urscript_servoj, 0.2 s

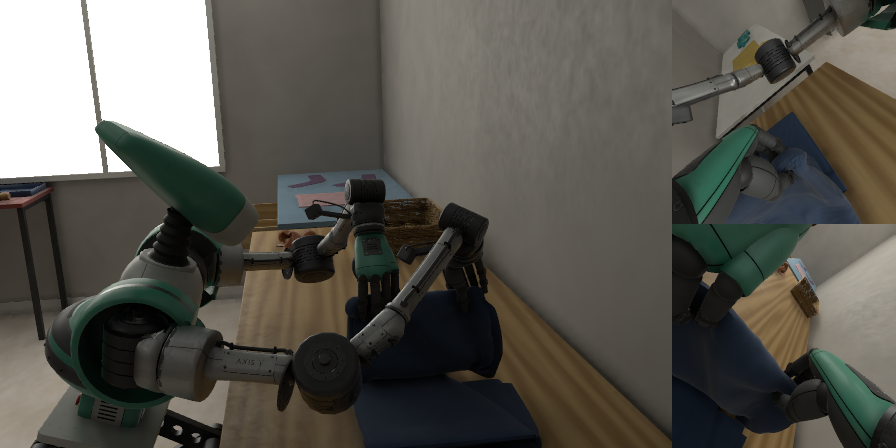R joints 100 19 -46 69 86 -86 -52, 660 -21 954, 28 8 -96, -4 100 7, 0, tips 20 40 123, 24 57 127, 2 53 126, -13 48 122, -28 49 109. L joints 98 19 -49 99 91 -98 -12, 475 -29 957, 0 10 -99, -2 99 10, 5, tips 18 -37 124, 24 -58 126, 4 -56 125, -13 -52 122, -27 -52 110. Torso joints 101. Base. Camera 358 -1121 1393, 6 97 -24, 100 -7 -4
servoj([1.7456, 0.3257, -0.8052, 1.2014, 1.5091, -1.4926, -0.9137]) # right
rq_move(255) # right
set_thumb([0.020, 0.040, 0.123]) # right
set_index([0.024, 0.057, 0.127]) # right
set_middle([0.002, 0.053, 0.126]) # right
set_ring([-0.013, 0.048, 0.122]) # right
set_little([-0.028, 0.049, 0.109]) # right
servoj([1.7187, 0.3361, -0.8546, 1.7263, 1.5950, -1.7067, -0.2096]) # left
rq_move(243) # left
set_thumb([0.018, -0.037, 0.124]) # left
set_index([0.024, -0.058, 0.126]) # left
set_middle([0.004, -0.056, 0.125]) # left
set_ring([-0.013, -0.052, 0.122]) # left
set_little([-0.027, -0.052, 0.110]) # left
set_torso([0.101])
set_base([0.000, 0.000, 0.0000])

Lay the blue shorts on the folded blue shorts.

servoj([1.6976, 0.3771, -0.7743, 1.2429, 1.5327, -1.4857, -0.9341]) # right
set_thumb([0.019, 0.071, 0.107]) # right
set_index([0.019, 0.035, 0.117]) # right
set_middle([0.004, 0.042, 0.121]) # right
set_ring([-0.013, 0.047, 0.122]) # right
servoj([1.7381, 0.2792, -0.9007, 1.6918, 1.5604, -1.7054, -0.1917]) # left
rq_move(255) # left
set_thumb([0.019, -0.068, 0.108]) # left
set_index([0.020, -0.038, 0.117]) # left
set_middle([0.004, -0.046, 0.121]) # left
set_ring([-0.011, -0.046, 0.119]) # left
set_base([0.000, 0.000, 0.0002])
